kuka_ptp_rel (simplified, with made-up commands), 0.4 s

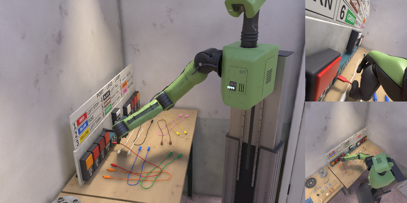R joints -2 44 75 -108 140, 262 -613 86, -9 -37 -93, -83 -48 27, 13, tips 17 27 106, 17 67 107, 6 43 74, -10 40 66. Torso joints 840. Base. Camera 1122 460 877, -67 -63 -39, -67 74 -4

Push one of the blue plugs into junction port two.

PTP_REL {A1 0.25, A2 -0.07, A3 -0.30, A4 0.13, A5 -0.12}
GRIP(13.2)
SET_base({forward -96.6, left -8.9, turn_left 11.01})
